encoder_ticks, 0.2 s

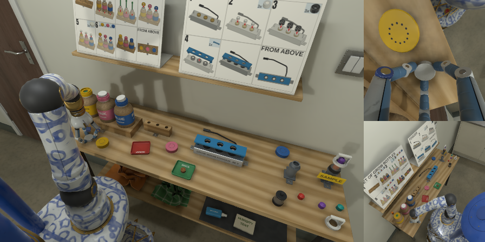R joints -21 5 19 122 -3 52 -79, 333 215 16, 1 -1 -100, -50 87 -1, 36, tips 0 -25 146, 23 14 146, -22 13 146. Torso joints 362. Base. Camera -172 -458 747, 70 27 -66, 36 -93 0
1808,2109,2259,3438,2012,2644,1153,36,0,-25,146,23,14,146,-22,13,146,362,0,0,2048

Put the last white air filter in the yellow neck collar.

1810,2096,2259,3425,2018,2668,1148,21,0,-18,144,13,7,142,-13,8,142,362,0,0,2048
